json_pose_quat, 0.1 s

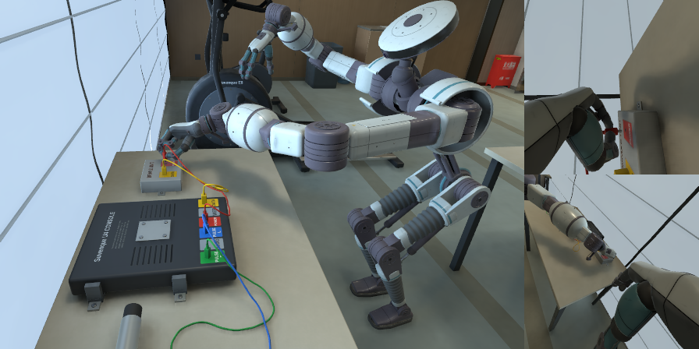R 603 -383 289, 0 0 -100, 87 50 0, 119, tips 21 -14 152, 30 130 154, 6 130 154. L 1007 -61 78, 66 49 -57, -66 74 -13, 0, tips 24 -44 133, 27 -71 136, 9 -56 78. Base. Camera 947 1106 635, -22 -85 -48, -97 22 5
{"right": {"position": [0.603, -0.383, 0.289], "rotation": [0.001, 0.501, 0.865, 0.000], "gripper": 0.119, "thumb": [0.021, -0.014, 0.152], "index": [0.030, 0.130, 0.154], "middle": [0.006, 0.130, 0.154]}, "left": {"position": [1.007, -0.061, 0.078], "rotation": [0.449, -0.347, 0.816, 0.110], "gripper": 0.000, "thumb": [0.024, -0.044, 0.133], "index": [0.027, -0.071, 0.136], "middle": [0.009, -0.056, 0.078]}, "base": [0.000, 0.000, 0.000]}

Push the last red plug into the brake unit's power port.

{"right": {"position": [0.603, -0.382, 0.289], "middle": [0.006, 0.130, 0.155]}, "left": {"position": [1.006, -0.061, 0.076], "thumb": [0.027, -0.062, 0.124], "index": [0.031, -0.053, 0.124]}}
